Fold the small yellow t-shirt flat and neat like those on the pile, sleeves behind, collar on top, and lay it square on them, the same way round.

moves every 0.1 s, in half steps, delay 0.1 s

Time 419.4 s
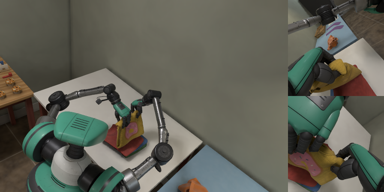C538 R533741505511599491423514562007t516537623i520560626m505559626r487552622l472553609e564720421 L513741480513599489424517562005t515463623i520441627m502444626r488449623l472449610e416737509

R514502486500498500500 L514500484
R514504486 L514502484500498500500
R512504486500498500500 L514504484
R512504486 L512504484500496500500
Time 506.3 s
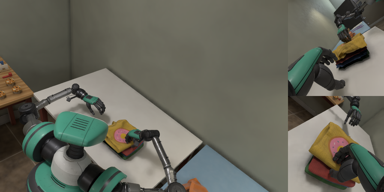C538 R531777479494600506427491568023t515529624i521567625m504566625r488566622l472568609e581744384 L471775533552581474428559537062t515492624i521415625m504414625r488415622l472412609e376755495

R496498502m500495500r500495500l500495500
Rt500504500i500496500m500495500r500495500l500495500
Rt499504500i500496500m500495500r500495500l500495500
R498498502t499504500i500496500m500495500r500495500l500495500
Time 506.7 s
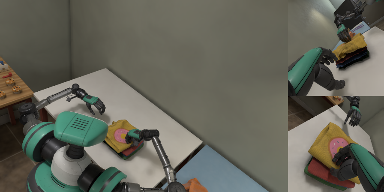C538 R530777480494600506427491568014t516533624i521563625m504560625r488560622l472561609e581744385 L471775533552581474428559537062t515492624i521415625m504414625r488415622l472412609e376755495

Rt500504500i500496500m500495500r500495500l500495500
Rt500504500i500496500m500495500r500495500l501495500
Rt500505500i500496500m500495500r500495500l501495500
R500500498t500505500i500496500m500495500r500495500l500495500
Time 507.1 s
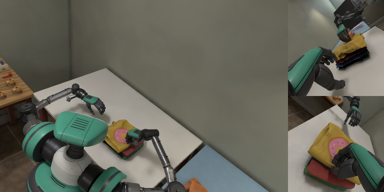C538 R530777480494600506427491568003t515538624i521558625m504554625r488553622l472555609e581744386 L471775533552581474428559537062t515492624i521415625m504414625r488415622l472412609e376755495

Rt500505500i500496500m500494500r500495500l500495500
Rt500506499i500495500l500497500
Rt500507499i500494500
Ri500493499
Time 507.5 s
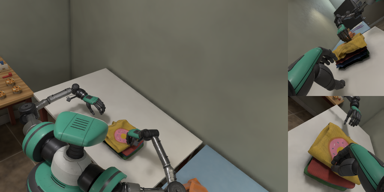C538 R530777480494600506427491568000t515540625i521554626m504549627r488547622l472549609e581744385 L471775533552581474428559537062t515492624i521415625m504414625r488415622l472412609e376755495

Rt500504499i500496499
Rt502520492i498488495m501493496
Rt504534483i498482492m501489494
Rt507542475i497478488m502487492
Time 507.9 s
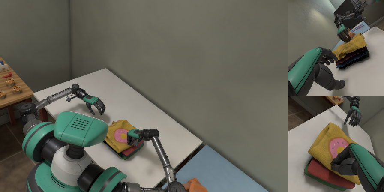C538 R530777480494600506427491568000t514542625i521550625m504548626r488547622l472549609e581744385 L471775533552581474428559537062t515492625i521415625m504414625r488415622l472412609e376755495

R502496498
R506494496500498500500i498477488
R506492496
R506494496500498500500t507536478m502488493
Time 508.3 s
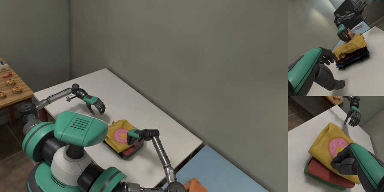C538 R530776479494600506426491567000t514548623i522551626m503547626r488547622l472549609e581744385 L471775533552581474428559537062t515492624i521415625m504414625r488415622l472412609e376755495

R506494496500498500500
R506494496500498500500
R506496496500498500500
R506498496500496500500
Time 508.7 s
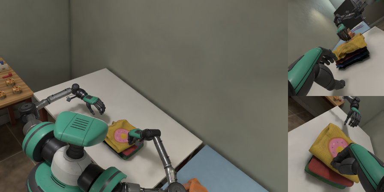C538 R532775479494600506425491566000t514549623i522551626m504547626r488547622l472549609e581744384 L471775533552581474428559537062t515492625i521415625m504414625r488415622l472412609e376755495

R508498496
R508498496500498500500t501495501i499499499m500503499r500504500l500504500
R506500496500498500500t500494501i499500500m500504500
R506500496t500494500i500499500
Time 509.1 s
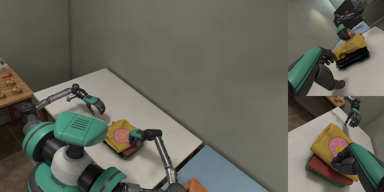C538 R533775478494600506424491565000t514548623i522552626m504548626r488548622l472550609e581744383 L471775533552581474428559537062t515492625i521415625m504414625r488415622l472412609e376755495

R506500496500498500500t500505497i500494498m500499500
R506500496t500502499i500497499m500499500
R506500496500496500500t500503499i500497499
R506498496
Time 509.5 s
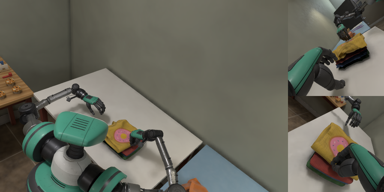C538 R534775477494600506423491564000t514544623i522552626m504550626r488551622l472553609e582744383 L471775533552581474428559537062t515492624i521415625m504414625r488415622l472412609e376755495

R504498496
R504500496500498500500i499498499
R506500496
R506500496500498500500
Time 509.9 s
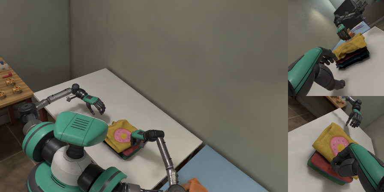C538 R536775476493600506422491562000t514544623i522551626m504550626r488551622l472553609e582744382 L471775533552581474428559537062t515492625i521415625m504414625r488415622l472412609e376755495

Rm500499499
hold
hold
R500494500t500502499i500498500m500500499r500501500l500501500 L504488492502502504500
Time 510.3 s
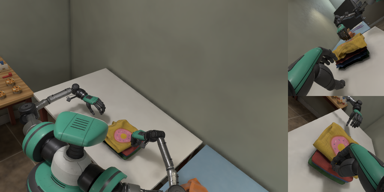C538 R536775476493600506421491561000t514544623i522552626m503550625r488551622l472553609e582745381 L471775533552581474428559537062t515492624i521415625m504414625r488415622l472412609e376755495

R502488500498500498500t500491501i501508502m499510502r499510501l498509502 L506476486504502508500
R502484500t500474502i501524502m498526503r499525501l498523502 L508468482504502510500
R500484502498500498500t500466501i501529501m500530501r500528500l500531500 L510464480504504510500
R500484502t501473499i499524498m502519498r501519499 L512464478506504510500
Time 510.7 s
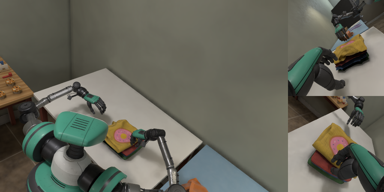C538 R537772476494600505421492561026t514527625i523568628m502568628r487568623l470570612e582744382 L472770531547585475425553539062t515492625i521415625m504414625r488415622l472412609e376753495

R502484502498502498500t501486499m502512498r501512499l502512498 L514462476508504512500
R504482504498502498500r500507499 L516462472508504512500
R504482504498502496500t500499500i499502499l501502499 L518466470506506512500
R504486504 L520472470506506514500
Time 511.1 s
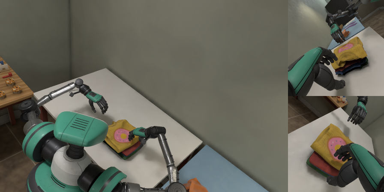C538 R537769477496600503422495562063t515507624i522585626m504585626r487585622l472587610e582743384 L475763525539590479422544545062t515492625i521415625m504414625r488415622l472412609e377751497

R504488506498500498500 L522476468508506516500
R506490508496500496500 L524484466508504514500e514486512
R506490512496502494500e498486518 L526490464508504514500
R510492516496502494500 L530494460510506514500
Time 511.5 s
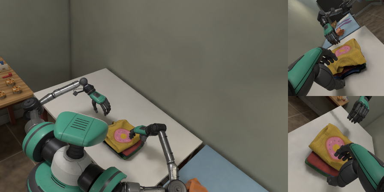C538 R539767478498600501422498563063t515508624i521586625m504585626r487586621l472588609e581741387 L479759518528595483420532550062t515492625i521415625m504414625r488415622l472412609e380748499

R512490520496502494500 L534494456510506514500
R514492522496502494500 L536496454510506516500
R514492526496502494500 L538496452510506516500
R514492528496502494500 L540496450510506514500
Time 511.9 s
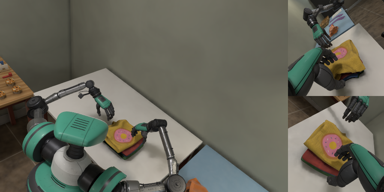C538 R541765482503600498423503564063t515508624i521586625m504585626r487586621l472588609e580739392 L485758509516598490419519556062t515492624i521415625m504414625r488415622l472412609e386747503

R514494526496500492500 L540496452510506514500
R514496526496500492500 L538496452510506516500
R512496524494502494500 L538498452510506516500e550480516
R508496520494502494500 L538498456510506516500
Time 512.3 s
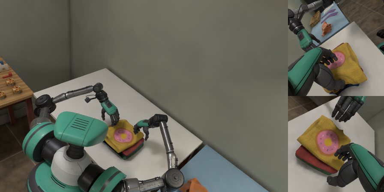C538 R545764488507600494424510564063t515508624i521586625m504585626r487586621l472588609e579737399 L493758499504600497420505560062t515492625i521415625m504414625r488415622l472412609e397745506

R506496514496502494500 L536498460510504514500
R502500510498502494500 L532502464508504512500
R500502508 L530504464504502510500
R500502506 L530510466502502508500
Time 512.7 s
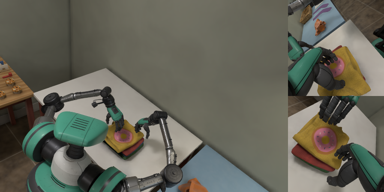C538 R546764491511599490425515565063t515508624i521586625m504585626r487586621l472588609e577735403 L500758490494600504423492563062t515492624i521415625m504414625r488415622l472412609e408741509

R500504506498500498500 L530516468504502508500
R500506504 L528518468504502508500
R498506504 L526522470502502508500
R498508504500500498500 L522522476502502508500
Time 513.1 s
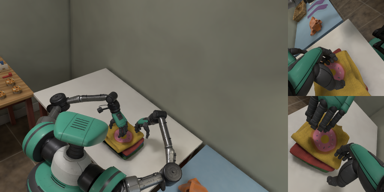C538 R546765492512599489426516565063t515508624i521586625m504585626r487586621l472588609e576735405 L505761483487599507424486564062t515492625i521415625m504414625r488415622l472412609e417741509

R498508504 L518522482502502508500
R500508502 L512520486502500506500e518496500
R500510500 L508520490502500506500
R500512498 L506518494
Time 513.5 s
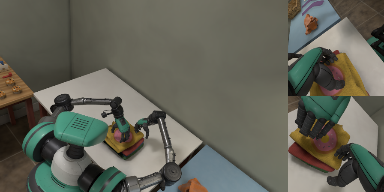C538 R546767493513599489426517565063t515508624i521586625m504585626r487586621l472588609e576736406 L509766480481598509425480564062t515492625i521415625m504414625r488415622l472412609e423741509

R500512498 L504518498
R500516500 L500518498
R498518500e502500496 L500518498
R500520498 L500518498
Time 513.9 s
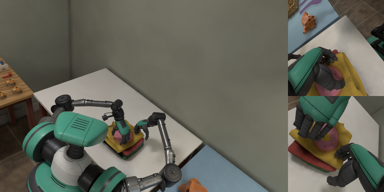C538 R546770493513599489426517565063t515508624i521586625m504585626r487586621l472588609e576738405 L509770479481598509426479564062t515492625i521415625m504414625r488415622l472412609e424742509

R502518498498500498500 L500518498
R502518498 L500516500
R500514498500500500500 L500512500
R500508498 L500506500
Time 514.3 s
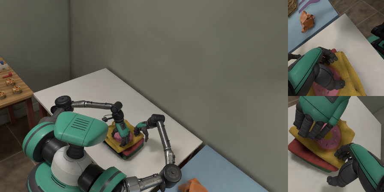C538 R546774492513598488426518565063t515508624i521586625m504585626r487586621l472588609e576738405 L509774479481598509426479564062t515492625i521415625m504414625r488415622l472412609e424744509

R500502500
hold
Rm500500499
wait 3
R502500498
hold
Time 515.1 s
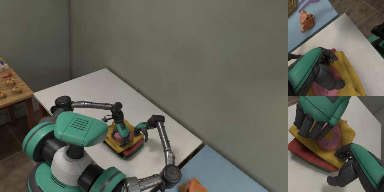C538 R546775492513599489426517565063t515508624i521586625m504585625r487586621l472588609e577739404 L509775479481598509426479564062t515492625i521415625m504414625r488415622l472412609e423744509

Rm500500501
R500500500
hold
R500502500 L500500498502500502500
R500504500 L502502498504500504500
L502502498504500504500
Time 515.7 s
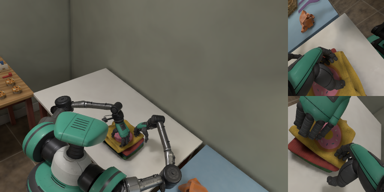C538 R547775492513599489426517565063t515508624i521586625m504585625r487586621l472588609e577739404 L509775479480598510426479564062t515492625i521415625m504414625r488415622l472412609e424744509

R500504498i500499500 L502504498
R502504498 L502504498
R504504498 L504502496
R506502496m500501500 L506500496
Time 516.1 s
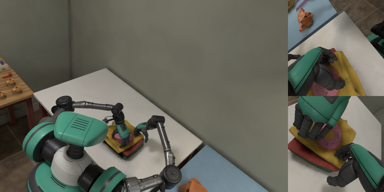C538 R547775492513599489426517565063t515508624i521586625m504585625r487586621l472588609e577739404 L510775479479597511426476563062t515492625i521415625m504414625r488415622l472412609e425744509

R506502496i499499500 L508500496
R506502496 L508500496
L506500496
R504502496m500499500 L506500496i500499500
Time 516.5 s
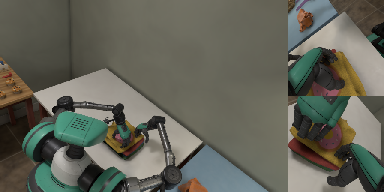C538 R548776492513599489426517565063t515508624i521586625m504586625r487586621l472588609e577739403 L511775478479597511426476563062t515492625i521415625m504415625r488415622l472412609e426744508

R506502496i500499500 L506500496
R506500496 L506498494
R506500498 L506498494
R506500498i501499500 L508500496m499499501
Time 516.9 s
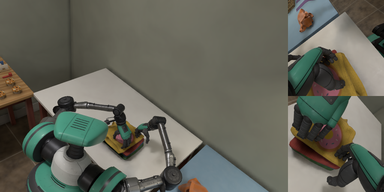C538 R548776491513599489426517565063t515508624i520585625m504586625r487586621l472588609e577739403 L512775477479597511426476563062t515492624i521415625m504415625r488415622l472412609e428744508

R506502498 L508500496m500499501
R506502496m500498500 L506500496
R506500496 L506500496
hold
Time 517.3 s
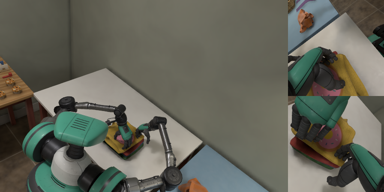C538 R550776490513599489426517565063t515508624i521585625m504586625r487586621l472588609e578739402 L514775476479597511426476563062t515492624i521414625m504414626r488415622l472412609e429744508

L502500498m500500499
hold
hold
Ri499500500
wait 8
Rm499499500
hold
Ri501500500
Ri501500501
